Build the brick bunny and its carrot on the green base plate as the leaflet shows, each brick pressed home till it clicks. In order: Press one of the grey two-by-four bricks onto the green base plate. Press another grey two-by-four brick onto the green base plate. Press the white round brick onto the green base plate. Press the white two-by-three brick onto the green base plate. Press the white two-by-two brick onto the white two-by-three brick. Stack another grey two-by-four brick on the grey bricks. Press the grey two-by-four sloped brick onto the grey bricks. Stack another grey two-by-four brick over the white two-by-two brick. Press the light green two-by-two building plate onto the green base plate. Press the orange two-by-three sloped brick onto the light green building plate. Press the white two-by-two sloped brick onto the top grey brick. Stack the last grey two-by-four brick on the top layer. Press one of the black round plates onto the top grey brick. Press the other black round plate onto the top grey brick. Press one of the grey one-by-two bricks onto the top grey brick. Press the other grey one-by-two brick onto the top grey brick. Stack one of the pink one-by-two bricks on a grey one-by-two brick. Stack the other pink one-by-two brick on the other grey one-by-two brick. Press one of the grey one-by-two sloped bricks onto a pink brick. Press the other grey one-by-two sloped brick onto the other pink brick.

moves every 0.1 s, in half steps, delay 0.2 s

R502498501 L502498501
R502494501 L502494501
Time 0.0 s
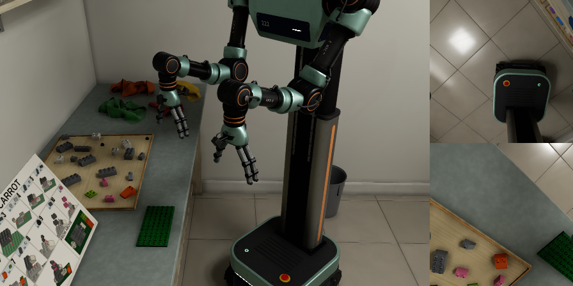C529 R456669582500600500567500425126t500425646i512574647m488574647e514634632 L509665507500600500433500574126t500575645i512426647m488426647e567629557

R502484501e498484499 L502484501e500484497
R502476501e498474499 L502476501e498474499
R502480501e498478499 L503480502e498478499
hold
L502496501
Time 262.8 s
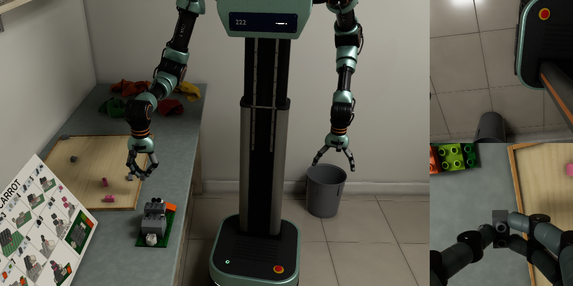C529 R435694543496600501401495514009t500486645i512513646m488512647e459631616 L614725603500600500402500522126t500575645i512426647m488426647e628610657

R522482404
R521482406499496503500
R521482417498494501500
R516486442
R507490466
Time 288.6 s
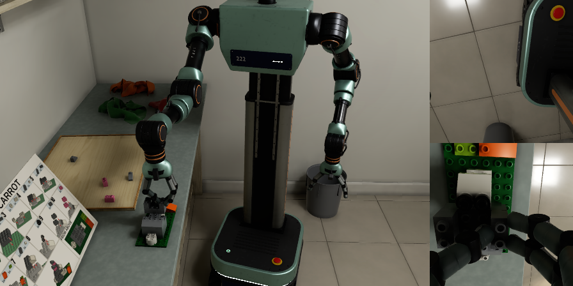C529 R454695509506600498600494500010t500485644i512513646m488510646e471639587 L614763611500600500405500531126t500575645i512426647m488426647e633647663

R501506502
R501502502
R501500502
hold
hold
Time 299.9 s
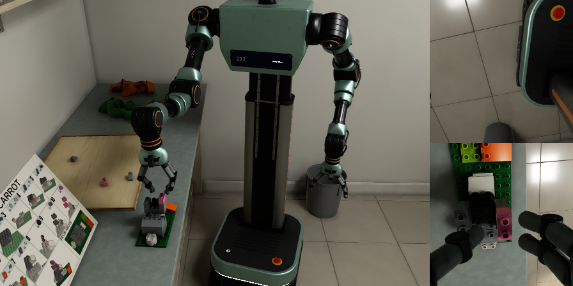C529 R449685514507600499600493495031t500476646i512523646m488523647e468641589 L615763611500600501405500531126t500575645i512426647m488426647e633647663

R423526572501484502500
R424526571500482500500
R426524570500482500500
R427522567501484502500
R424524569501484502500
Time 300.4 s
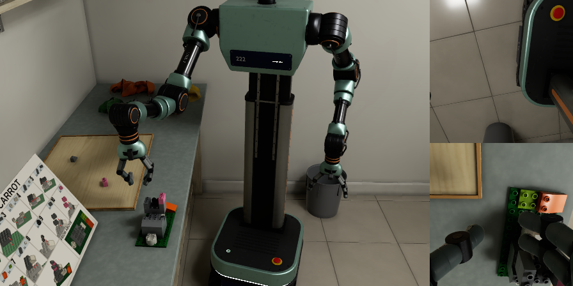C529 R429691533507600500599494512031t500476646i512523646m488523647e455651605 L614763611500600500405500531126t500575645i512426647m488426647e633647663

R425524568501484502500
R426524570501484502500
R426524570500484500500
R428524569500484500500
R430524569501484502500
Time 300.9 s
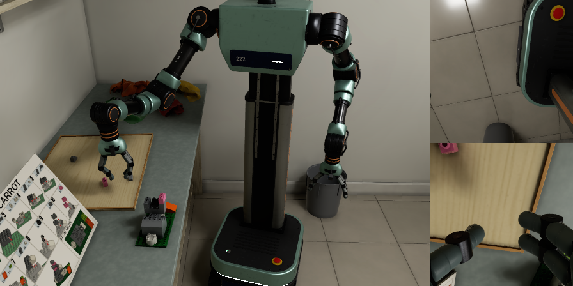C529 R408698553505600501596495527031t500476646i512523646m488523647e441653622 L614763611500600500405500531126t500575645i512426647m488426647e633648663

R438520558501486502500
R452514545500490500500
R471508528498494501500
R490500511
hold
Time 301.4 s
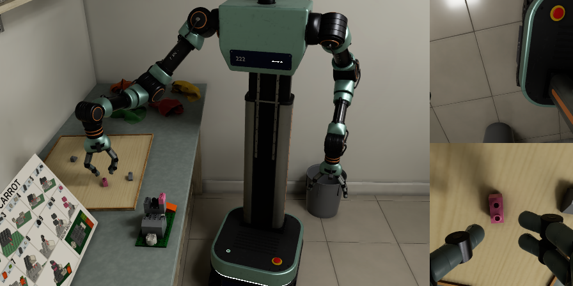C529 R394704566505600502593495537031t500476646i512523646m488523647e433650632 L614763611500600500405500531126t500575645i512426647m488426647e633648663

R503498501
hold
hold
R502520504
R502540504503498501500
R503544503
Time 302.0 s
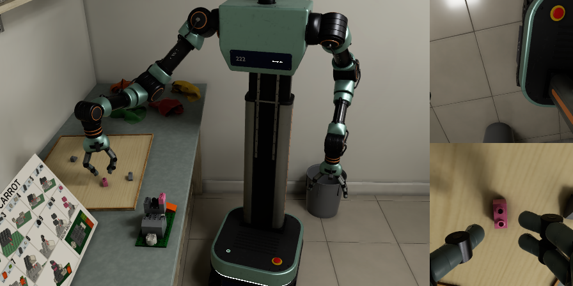C529 R393704567504600501592496538031t500476646i512523646m488523647e432650634 L614763611500600500405500531126t500575645i512426647m488426647e633648663

R503538501
R501524502498500501500
hold
hold
hold
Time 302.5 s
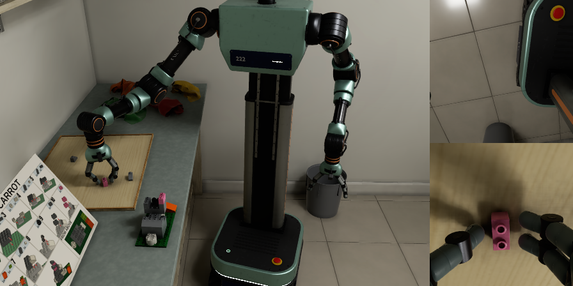C529 R393714567504600502592495539031t500476646i512523646m488523647e435652632 L614763611500600500405500531126t500575645i512426647m488426647e633648663

Rt500504500i500496500m500496500
Rt500505500m500495500
Rt500505500i500496500m500495500
Rt500505500i500495500m500495500
Rt500505500m500495500
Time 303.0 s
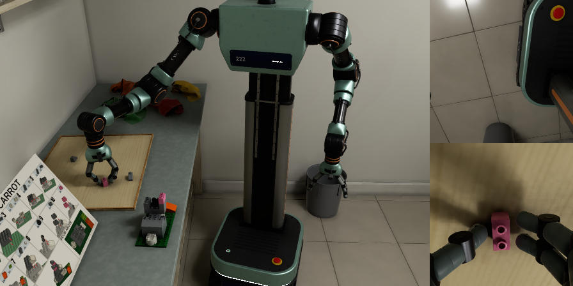C529 R393714567504600502592496539023t500480645i512520646m488519647e435652633 L614763611500600500405500531126t500575645i512426647m488426647e633648663

Rt500505500i500495500m500495500
Rt500505500i500495500m500495500
Rt500501500i500495500m500495500
Rt500505498i500497499m500496498
Rt500515493i500490496m500489495
Rt500525487i500483492m500483491
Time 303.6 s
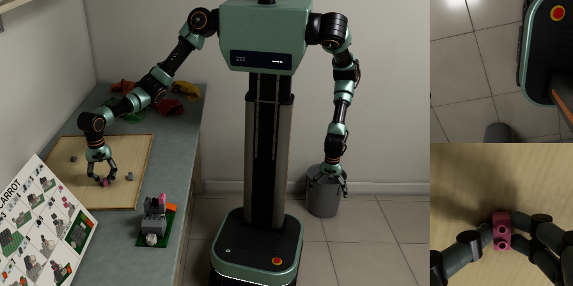C529 R393714567504600502592496539013t500484646i512515647m488514647e435652633 L614763611500600500405500531126t500575645i512426647m488426647e633648663

Rt500526486i500481491m500481491
R503494501m500480491
R505470498
R511446491500504500500
R532446464500510500500
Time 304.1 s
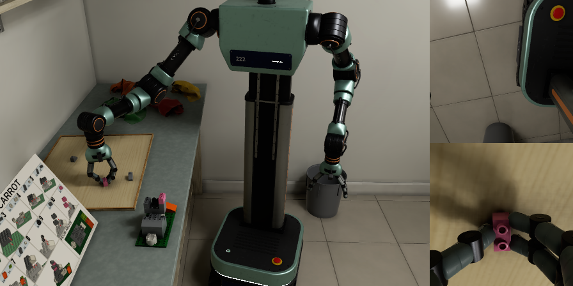C529 R393713567504600502592496539010t500487645i512514646m488513646e434652633 L614763611500600500405500531126t500575645i512426647m488426647e633648663

R557456437500516500500
R570464425500518500500
R572464420500520500500
R571466423500520500500
R571466423500520500500
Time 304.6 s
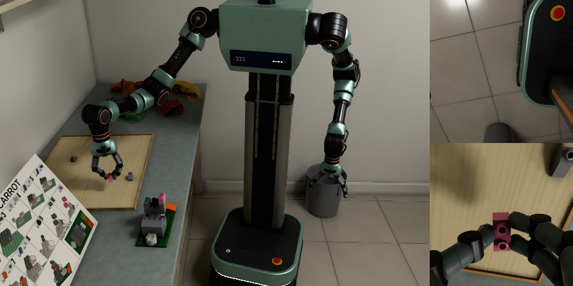C529 R404702555504600501596496529010t500487645i512514646m488513646e439652624 L614763611500600500405500531126t500575645i512426647m488426647e633648663

R568468426500518500500
R571466424500520500500
R570466425500520500500
R570466425498518501500
R570466425498518501500
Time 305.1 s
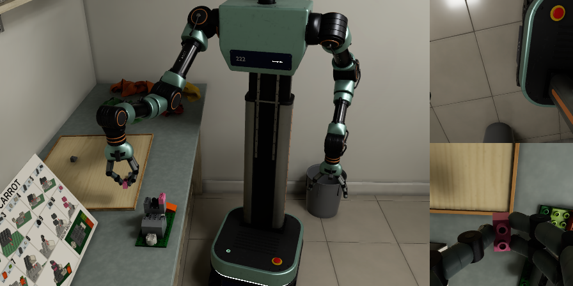C529 R424692531504600501600495508010t500487645i512514646m488513646e455647600 L614763611500600500405500531126t500575645i512426647m488426647e633648663

R567468429500518500500
R554474443500516500500
R537480460498512501500
R520488480
hold
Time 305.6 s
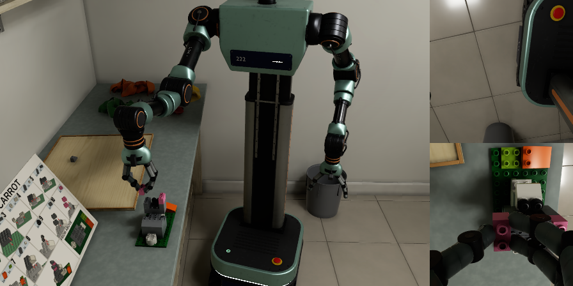C529 R441685512504600500600496492010t500487645i512514646m488513646e464635586 L614763611500600500405500531126t500575645i512426647m488426647e633647663

hold
R499500503499500498500
hold
hold
R498506505501496497500
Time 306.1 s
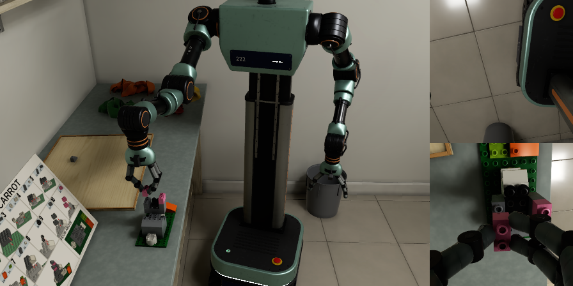C529 R442684510505600499599495490010t500487645i512514646m488513646e464634585 L614763611500600500405500531126t500575645i512426647m488426647e633647664

R496516506501492497500
R496518506501494497500
R499516503
R501514502
R501514502
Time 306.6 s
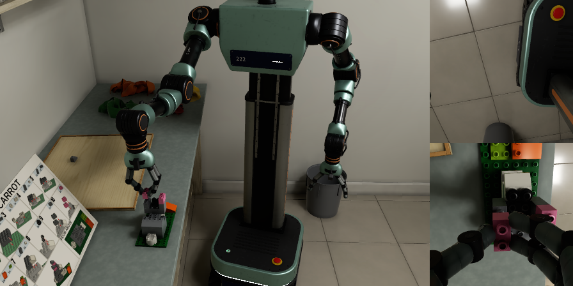C529 R442687511507600501600493494010t500487645i512514646m488513646e463633585 L614763611500600500405500531126t500575645i512426647m488426647e633647664

hold
hold
hold
R501504502
R502510504498498501500
R502512504
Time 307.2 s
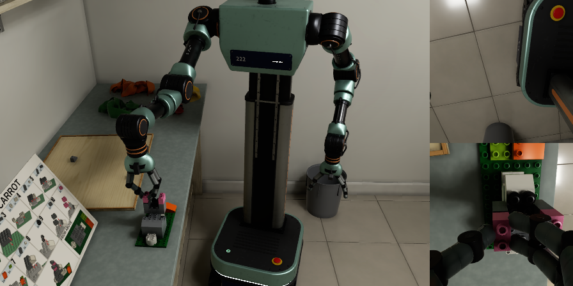C529 R442690510506600500600494494009t500487645i512514646m488513646e463634585 L614763611500600500405500531126t500575645i512426647m488426647e633647663

R501512502
R501510502
hold
R502506504
R501504502
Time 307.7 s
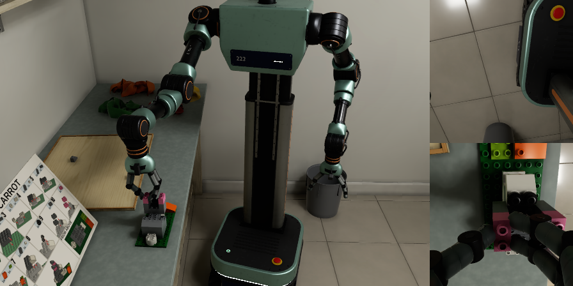C529 R442691510506600500600494495009t500487645i512514646m488513646e463634586 L615763611500600500405500531126t500575645i512426647m488426647e633648663

R501502502
Rt500524488i500480491
R501500502
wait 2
Rt500513495i500490496m500490496
Rt500501500i500499500m500499500
Rt500499500i500501500m500501500
Rt500497500i500503500m500503500
Rt500497500i500503500m500503500
Rt500492500i500508500m500508500
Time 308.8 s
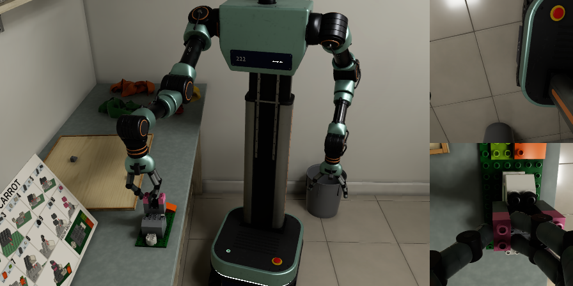C529 R442691510506600500600494495014t500484645i512516646m488515647e464634586 L614763611500600500405500531126t500575645i512426647m488426647e633648663

Rt500492500i500506500
Ri500505500m500506500
hold
R499498503
R499484503
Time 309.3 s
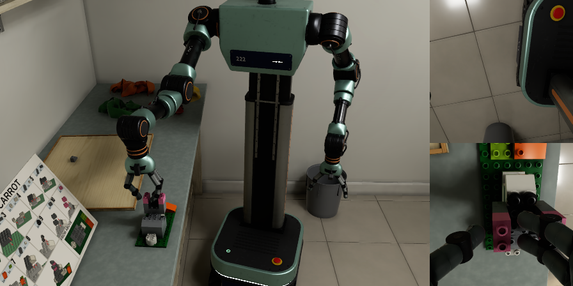C529 R442691510506600500600494495030t500476645i512523646m488523647e464634586 L614763611500600500405500531126t500575645i512426647m488426647e633647664

R497460503
R481458517502500499500
R453480543
R433502561502500499500
R426514566504500500500
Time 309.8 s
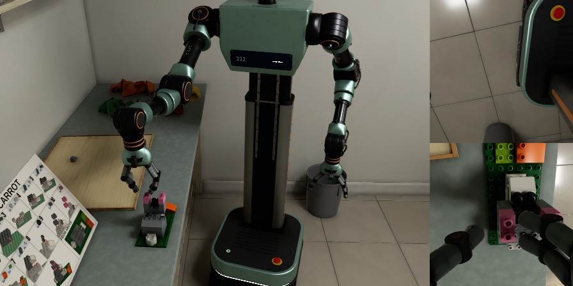C529 R437685515506600501600494495031t500476645i512523646m488523647e460636588 L615763611500600501405500531126t500575645i512426647m488426647e633647663

R425518568504498500500
R427518568504498500500
R432518570504500500500
R438520576504500500500
R448522585504500500500
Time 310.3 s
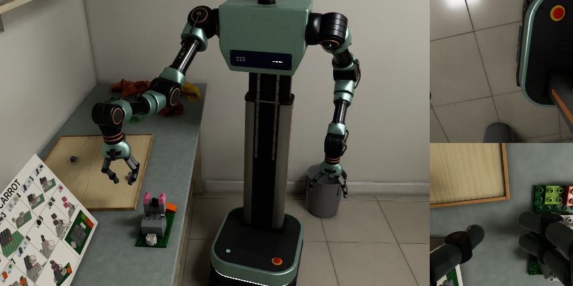C529 R419689531506600504600494496031t500476645i512523646m488523647e451642598 L614763611500600500405500531126t500575645i512426647m488426647e633647664

R458520589
R468520591504498500500
R476520594504498500500
R486520596504500500500
R493520597504500500500
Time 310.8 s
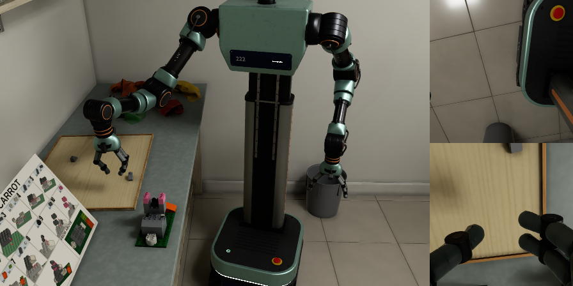C529 R406696558506600508600494496031t500476645i512523646m488523647e439652623 L614763611500600500405500531126t500575645i512426647m488426647e633647663

R499520597504500500500
R505520599504500500500
R508518597
R509516594504500498500
R511514583
